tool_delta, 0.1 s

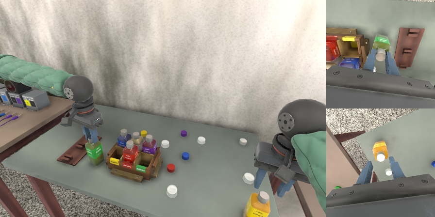R 282 394 276, 0 100 0, -91 0 42, 43. L -268 433 504, 0 100 0, -88 0 47, 24. Camera 556, 1 50 86, 100 -2 0

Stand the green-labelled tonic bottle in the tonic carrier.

R500500500 L500501496500500500491
